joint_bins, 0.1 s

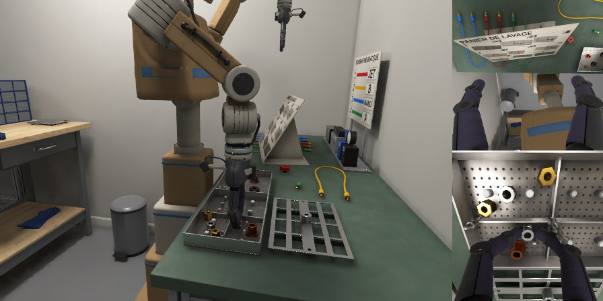R joints 83 75 -122 91 -51 -3 21, 276 -532 906, 0 0 -100, 9 100 0, 14, tips 0 -15 145, 0 15 146. L joints 153 4 -131 82 -72 66 -116, 374 166 1357, 0 0 -100, 0 -100 0, 126, tips 0 75 146, 0 -74 147. Torso joints 654. Base. Camera 340 -1101 1218, -15 96 -25, 99 16 1

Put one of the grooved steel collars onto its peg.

135 133 131 134 118 127 128 0 128 127 128 128 129 129 128 128 128 128 128 128 128 255 128 128 128 128 128 128 128 128 128 128
